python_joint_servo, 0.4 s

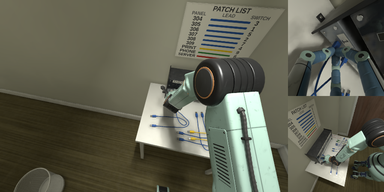R joints -19 44 107 40 -33 43, 610 143 89, 76 -8 -65, 20 -92 34, 1, tips 0 -10 146, 6 3 144, -7 4 145. Torso joints 266. Base. Camera 47 226 758, 61 13 -78, 21 -98 0
arm.servo_j([-0.338, 0.766, 1.874, 0.697, -0.581, 0.748])
arm.gripper.move(0.001)
arm.move_thumb(0.000, -0.010, 0.146)
arm.move_index(0.006, 0.003, 0.144)
arm.move_middle(-0.007, 0.004, 0.145)
torso.move(0.266)
base.move(0.000, 0.000, 0.000)

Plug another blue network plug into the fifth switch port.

arm.servo_j([-0.320, 0.649, 2.050, 0.591, -0.615, 0.830])
arm.gripper.move(0.025)
arm.move_thumb(0.000, -0.020, 0.146)
arm.move_index(0.017, 0.010, 0.146)
arm.move_middle(-0.017, 0.010, 0.147)
